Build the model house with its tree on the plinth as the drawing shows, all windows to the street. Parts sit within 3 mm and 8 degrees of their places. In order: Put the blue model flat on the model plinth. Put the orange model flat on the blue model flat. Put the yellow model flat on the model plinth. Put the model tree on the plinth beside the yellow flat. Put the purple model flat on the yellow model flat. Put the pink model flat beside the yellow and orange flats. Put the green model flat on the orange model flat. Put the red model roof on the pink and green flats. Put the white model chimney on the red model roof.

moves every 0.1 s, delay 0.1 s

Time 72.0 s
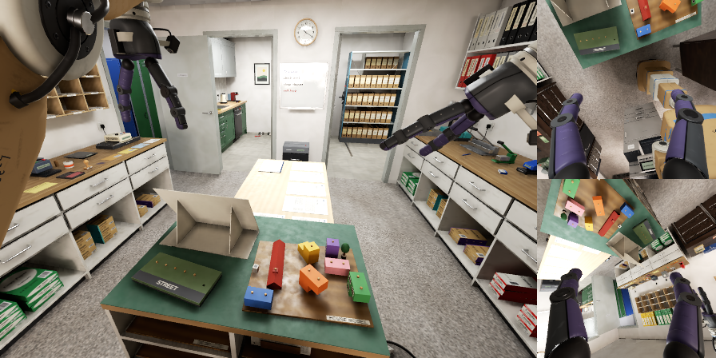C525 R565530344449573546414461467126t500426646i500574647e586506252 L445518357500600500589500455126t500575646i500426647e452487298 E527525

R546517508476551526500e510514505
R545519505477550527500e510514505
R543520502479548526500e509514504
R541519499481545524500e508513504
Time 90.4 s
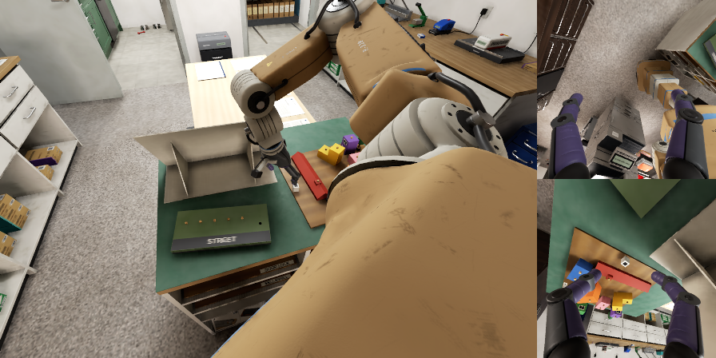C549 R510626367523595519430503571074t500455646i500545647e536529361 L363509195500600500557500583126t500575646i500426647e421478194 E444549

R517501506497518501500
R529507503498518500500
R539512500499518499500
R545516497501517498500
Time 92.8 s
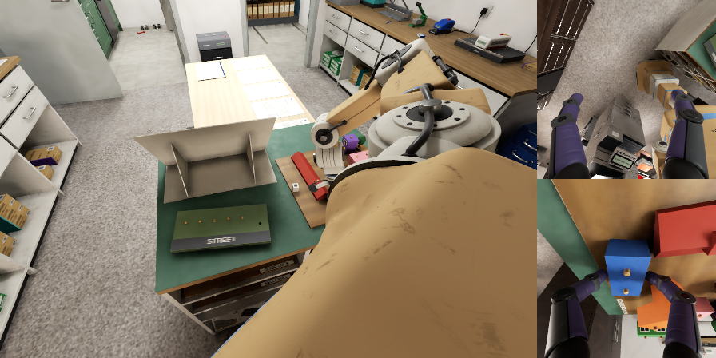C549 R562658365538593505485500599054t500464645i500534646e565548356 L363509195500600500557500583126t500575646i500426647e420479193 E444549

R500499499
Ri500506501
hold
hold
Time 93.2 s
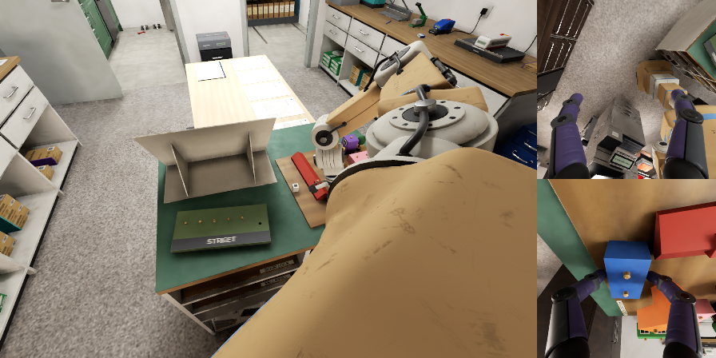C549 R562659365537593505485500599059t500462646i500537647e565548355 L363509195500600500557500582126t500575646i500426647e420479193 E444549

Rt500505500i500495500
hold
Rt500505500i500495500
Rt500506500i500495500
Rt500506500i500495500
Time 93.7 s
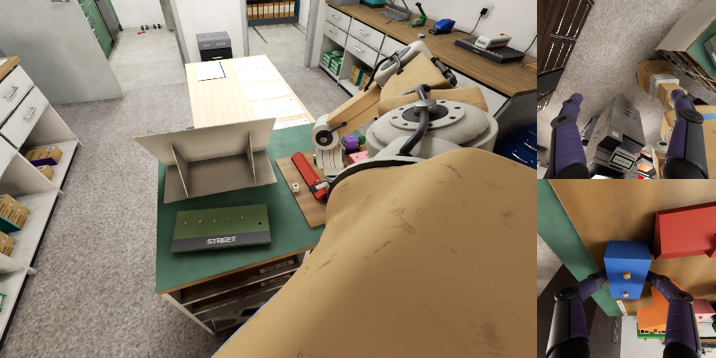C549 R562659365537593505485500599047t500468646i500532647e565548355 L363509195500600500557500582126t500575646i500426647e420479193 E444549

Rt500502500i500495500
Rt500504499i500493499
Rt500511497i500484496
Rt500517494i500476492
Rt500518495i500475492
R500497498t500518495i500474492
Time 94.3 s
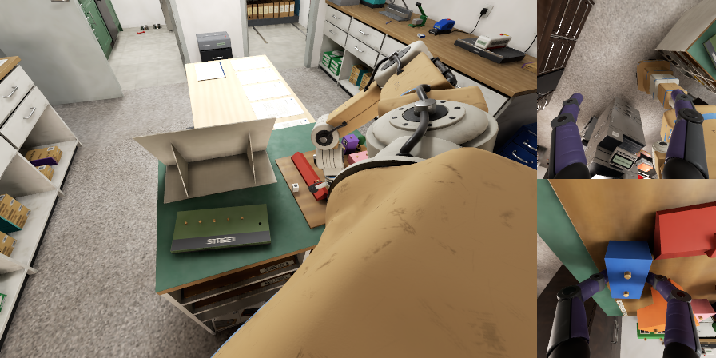C549 R562659365537593505485500599042t500471646i500530647e565548355 L363509195500600500557500582126t500575646i500426647e420479193 E444549

R500490498500497500500
R499483498500494500500
R499484498500489500500
R498489498500484500500
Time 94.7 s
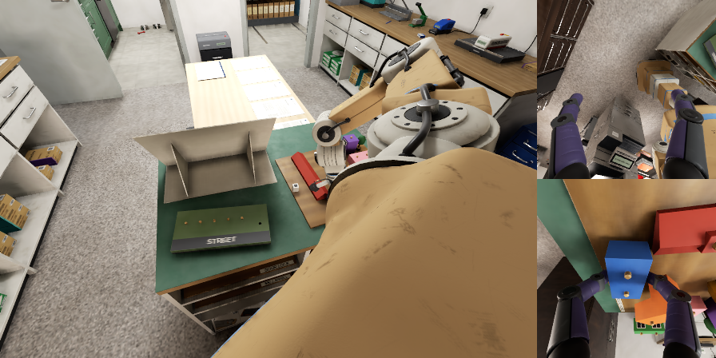C549 R562654365536593509476500597042t500471646i500530647e569546354 L363509195500600500557500583126t500575646i500426647e420479193 E444549

R497491497500482500500
R497492497500481500500
R496491497500481500500
R495490497501481500500
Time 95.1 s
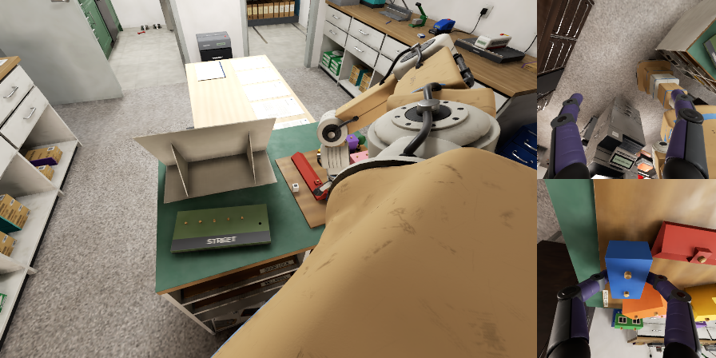C549 R560651364532593518450500587042t500471646i500530647e573544352 L363509195500600500557500582126t500575646i500426647e420479193 E444549

R494490497501482500500
R493490497500481500500
R492490497500481500500
R491490496500481500500
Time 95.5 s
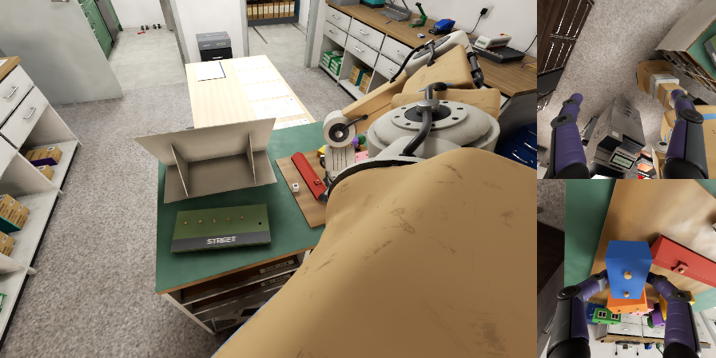C549 R557647364526593527428500569042t500471646i500530647e576542350 L363509195500600500557500583126t500575646i500426647e420479194 E444549

R490491496500482500500
R489491496500482500500
R488491496500482500500
R486490496500481500500
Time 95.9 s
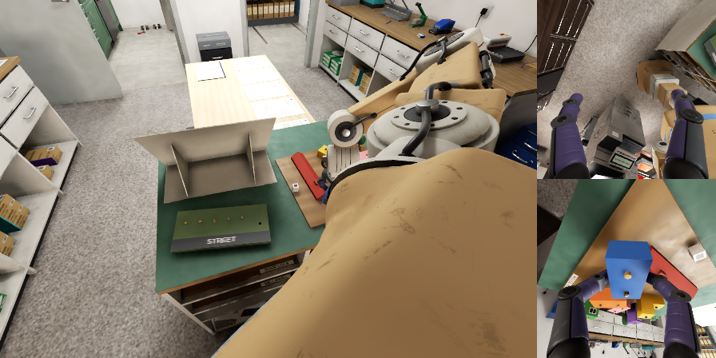C549 R552644363518593533412500547042t500471646i500530647e579541348 L363509195500600500557500582126t500575646i500426647e420479194 E444549

R485491496500481500500
R484491495501482500500
R483491495501482501500e506500495
R482491495500481501500e506500495
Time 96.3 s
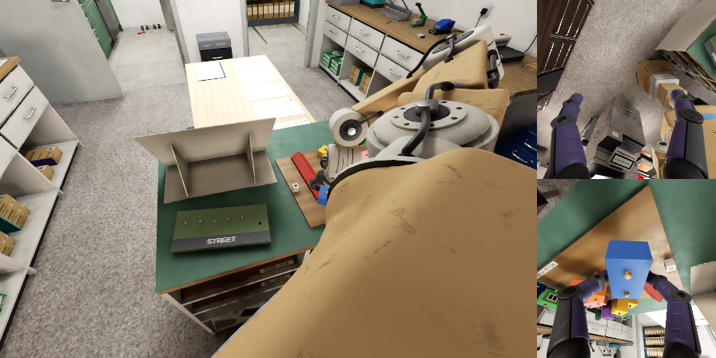C549 R545640362508593537402500521042t500471646i500530647e581540347 L363509195500600500557500582126t500575646i500426647e420479194 E444549

R480492495500481500500e502501499 Le498501501
R479492494500481500500
R477492495500482500500
R477493495500482500500
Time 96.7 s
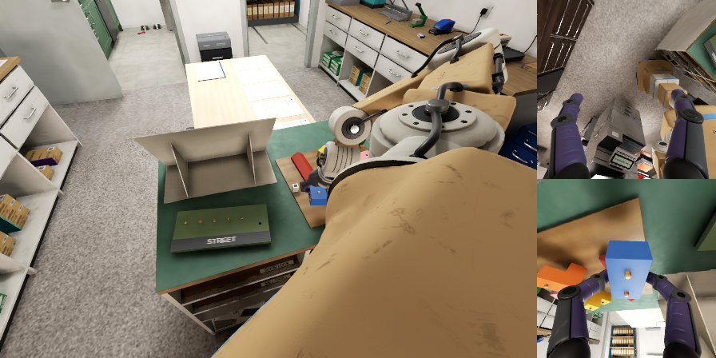C549 R535638360497593537400500492042t500471646i500530647e581540347 L362509195500600500556500583126t500575646i500426647e420479194 E444549

R475493495500481501500
R473493494500481501500
R472493493500482500500
R471494493500482500500
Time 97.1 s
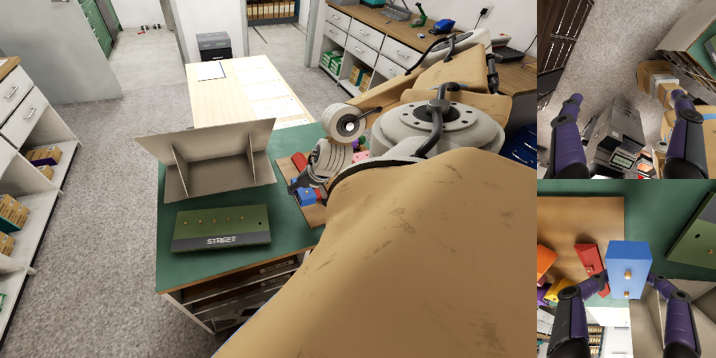C549 R523635358487593535406500465042t500471646i500530647e577541349 L363509195500600500557500583126t500575646i500426647e420479194 E444549

R469495494500481500500
R467495494500481501500
R466495493500481501500
R465496492500481500500
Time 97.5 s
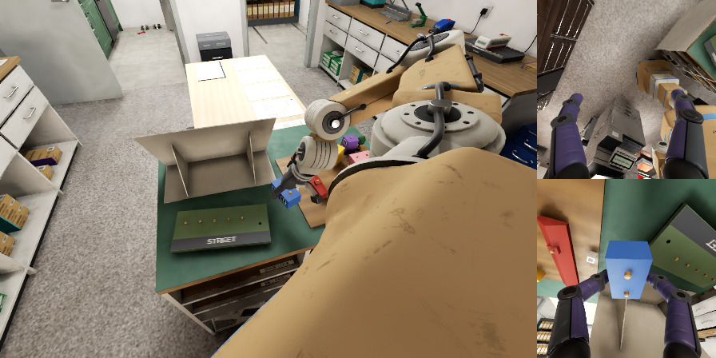C549 R509634356477593530420500440042t500471646i500530647e570543354 L363509195500600500557500583126t500575646i500426647e420479194 E444549

R463497492500481500500
R461497492500482500500
R460498492500482500500
R459499492500481501500
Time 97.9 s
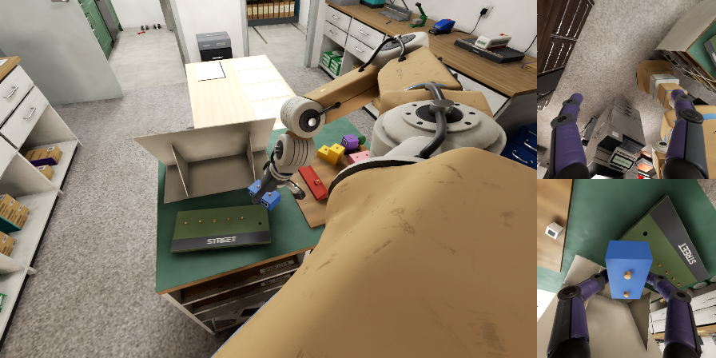C549 R492634353471593522440500420042t500471646i500530647e557545359 L363509195500600500557500583126t500575646i500426647e421479194 E444549

R457501492500481501500
R457502492500482501500e462502505
R455504491501481500500
R454505491501481500500
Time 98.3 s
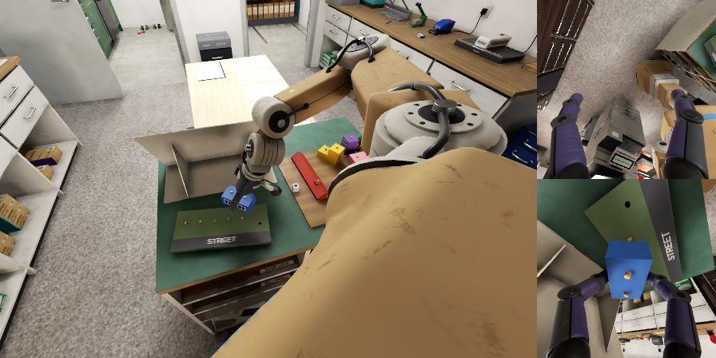C549 R473636350465593513465500406042t500471646i500530647e542546361 L363509195500600500557500582126t500575646i500426647e421479194 E444549

R453508491500481500500
R453510491500482501500
R453514491500482501500
R457518492500482501500
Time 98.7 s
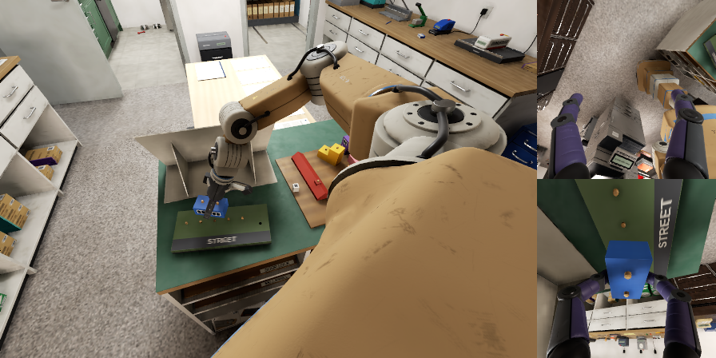C549 R452641346463593503492500400042t500471646i500530647e524550360 L363509195500600500557500583126t500575646i500426647e421478194 E444549

R465519493500485501500
R476518496501489501500
R488511497501493500500
R497503499
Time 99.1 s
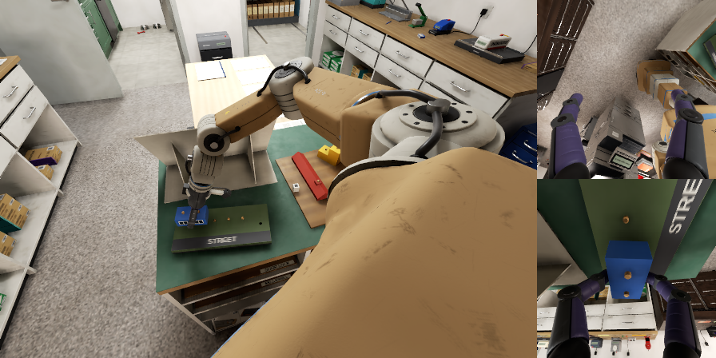C549 R440649344463593496510500401042t500471646i500530647e513555356 L363509194500600500557500583126t500575646i500426647e422478194 E444549

hold
hold
hold
hold
hold
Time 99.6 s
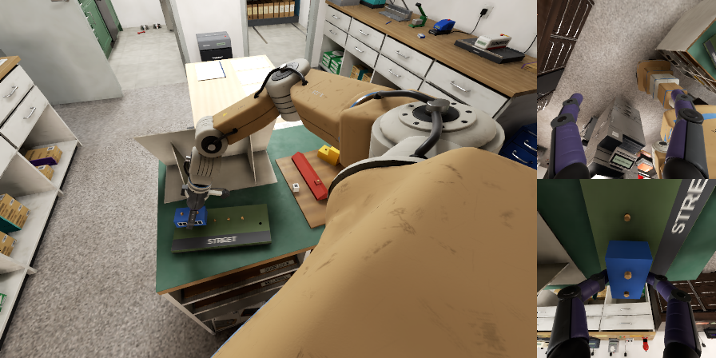C549 R440649344463593496510500401042t500471646i500530647e513555356 L363509195500600500557500582126t500575646i500426647e421478194 E444549

hold
R502499500
hold
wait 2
R499504500
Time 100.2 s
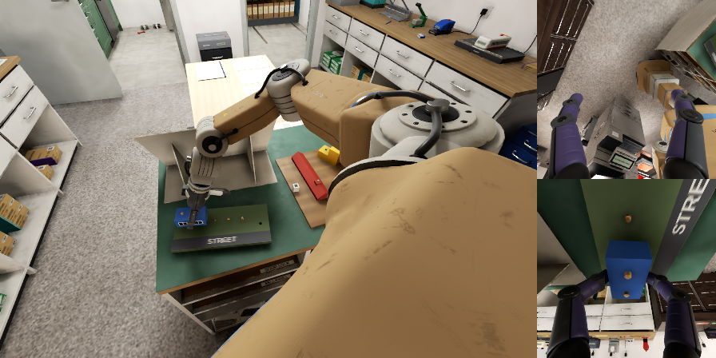C549 R440649344463593496510500401042t500471646i500530647e513555356 L363509195500600500557500583126t500575646i500426647e421478194 E444549

R497510501499500499500
R498513501
R500511501
R501506499t500517495i500473491
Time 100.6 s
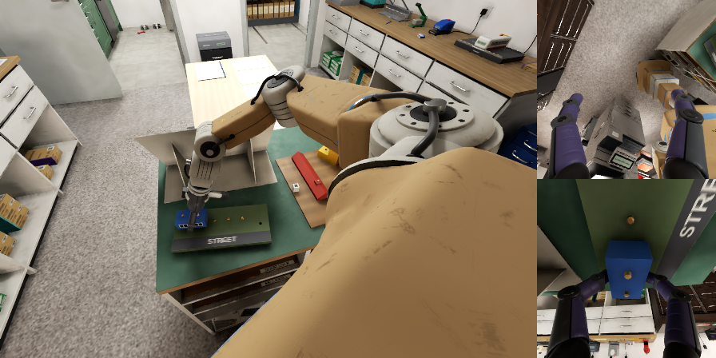C549 R439655345464593495510499401042t500471646i500530647e511558354 L363509195500600500557500583126t500575646i500426647e422478194 E444549

hold
hold
R501500499
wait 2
Rt500509498i500486497
R501499499t500501500i500500501
R501498499t500498500i500502500
R501496499t500496500i500504500
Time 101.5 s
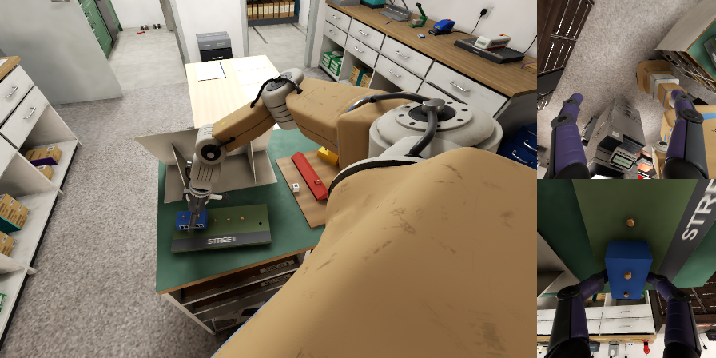C549 R439655345464593496510499401045t500470646i500532647e510559354 L363509195500600500557500583126t500575646i500426647e421478194 E444549

R501489499t500490500i500510500
R501481499t500484500i500514500e501486504
R501471499t500488500i500510500
R501464499t500495500
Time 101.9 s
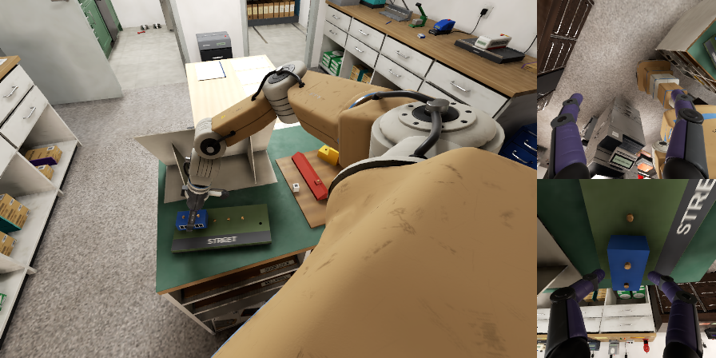C549 R439648345463593496510499401072t500455646i500543647e512553356 L363509194500600500557500582126t500575646i500426647e421478194 E444549

R501461499
R500462499
R501468499
R501476499
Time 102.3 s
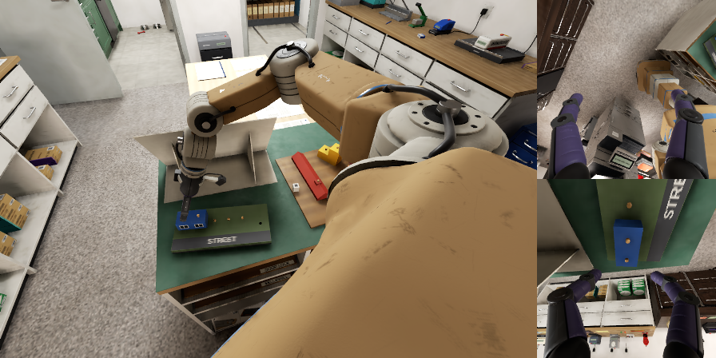C549 R439632345463593496510500401073t500455646i500545647e514545358 L363509195500600500557500582126t500575646i500426647e421478194 E444549

R501486499
hold
R500498499
hold
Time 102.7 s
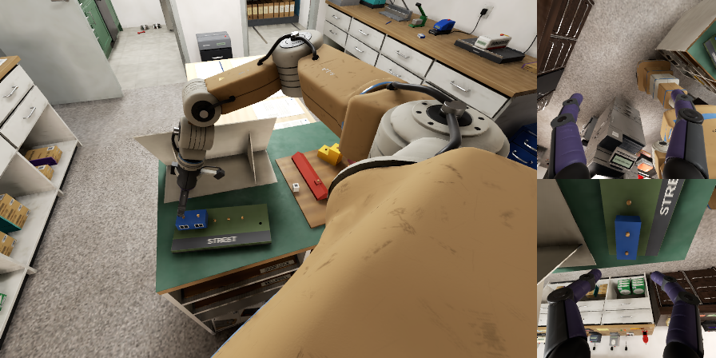C549 R439629345464593496510499401073t500455646i500545647e515543358 L363509195500600500557500583126t500575646i500426647e421478194 E444549

B499501500
B493506500
B482514500
B472522500
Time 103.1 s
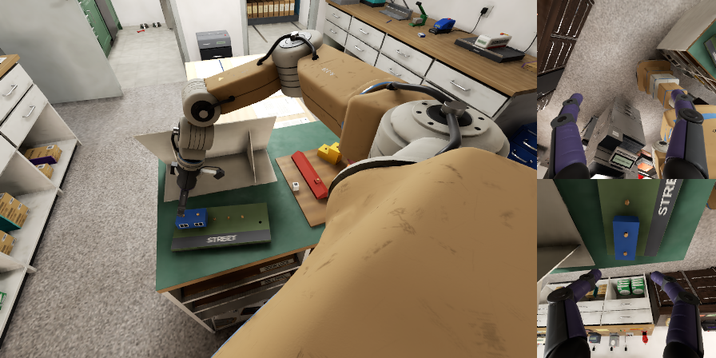C549 R440630344464593495510499401073t500455646i500545647e516543356 L363509194500600499557500582126t500575646i500426647e423478191 E444549

B469525500
B471523500
B479516500
B492506499
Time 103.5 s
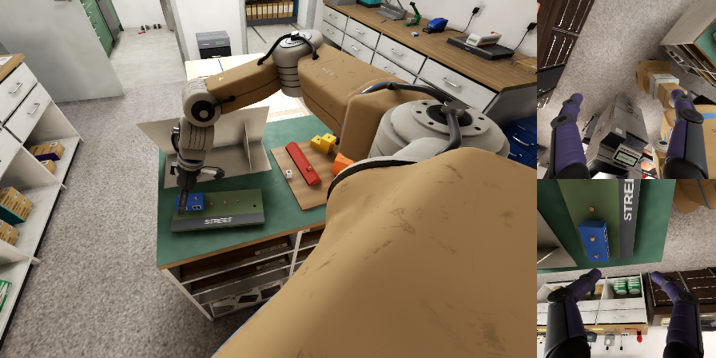C549 R439628346464593496510500401073t500455646i500545647e513544361 L363509195500600501556499583126t500575646i500426647e420479197 E444549

B500498492
B503491481
B504485469
B506480456
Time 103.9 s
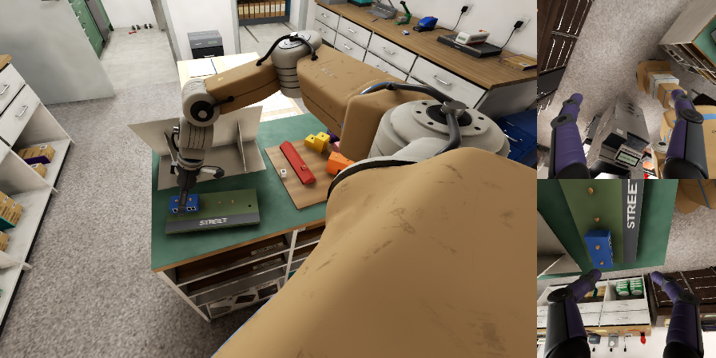C549 R440630345464593496510499401073t500455646i500545647e516543358 L363510195500600500557500582126t500575646i500426647e422479194 E444549

B507476445
B507471437
B508468431
B509466426
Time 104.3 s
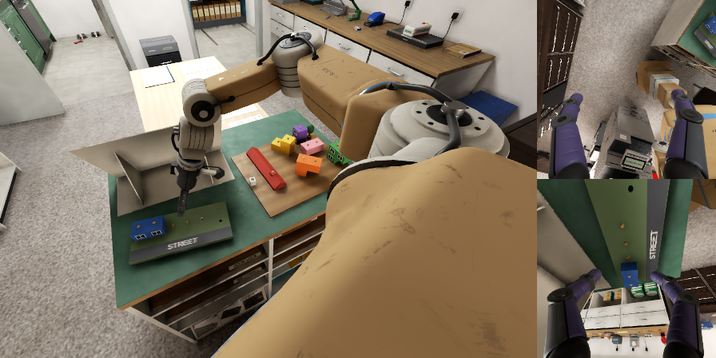C549 R439629345464593496510499401073t500455646i500545647e515543359 L363509195500600500557500583126t500575646i500426647e421479194 E444549

B509464422
B509465423
B508465424
B508467429
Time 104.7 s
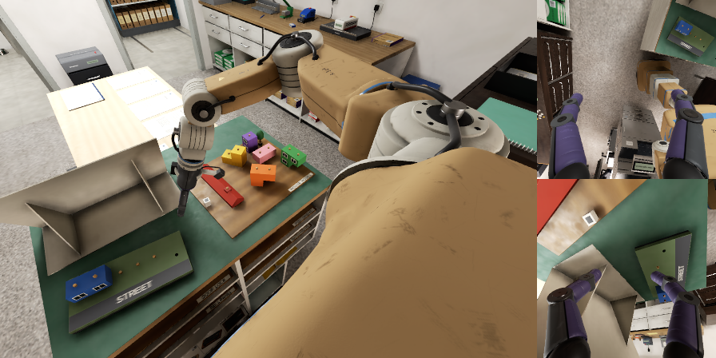C549 R440629345464593495510499401073t500455646i500545647e515543357 L363509194500600500557500582126t500575646i500426647e422478193 E444549

B508469434
B507473442
B505478452
B504484463
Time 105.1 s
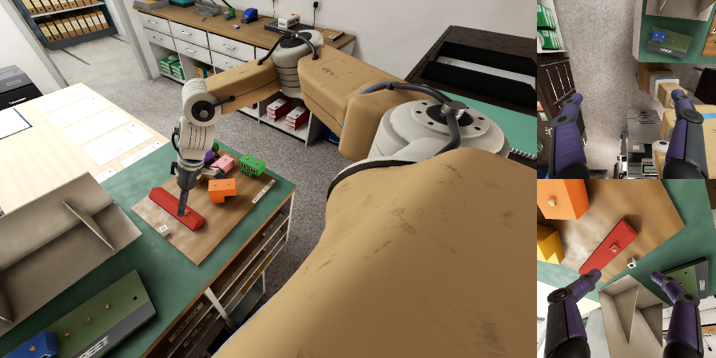C549 R439629344464593495510499401073t500455646i500545647e515543357 L363509194500600500557500582126t500575646i500426647e421478193 E444549

B503489475
B502494488
hold
hold
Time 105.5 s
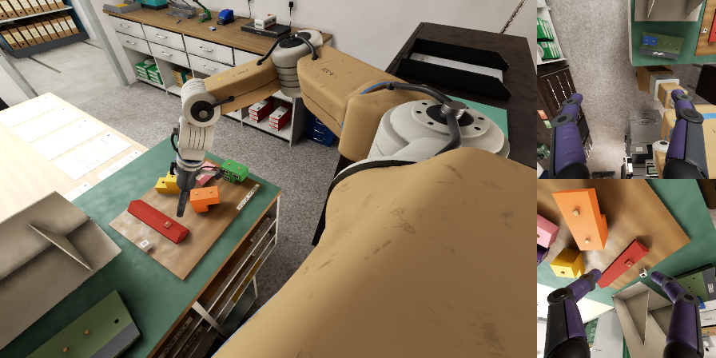C549 R439629344464593495510499401073t500455646i500545647e514543358 L363509194500600500556500583126t500575646i500426647e421478193 E444549

hold
hold
R506502511500499500500
R510504523500497500500
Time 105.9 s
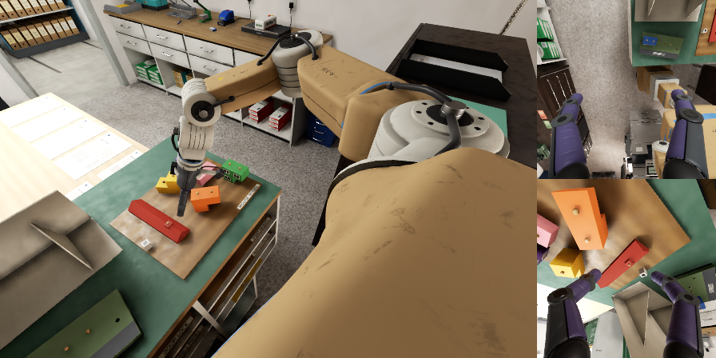C549 R440630347464593495511499401073t500455646i500545647e516544359 L363509195500600500557500583126t500575646i500426647e421478194 E444549

R513507533500495501500
R516509537501495501500
R513513531501496501500
R508515518
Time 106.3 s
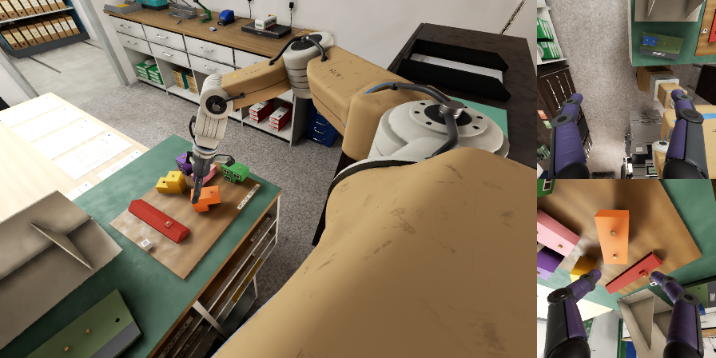C549 R445634361463593493518500402073t500455646i500545647e521545360 L363509195500600500557500582126t500575646i500426647e421478193 E444549

R504511508500499500500
R502504502
hold
hold
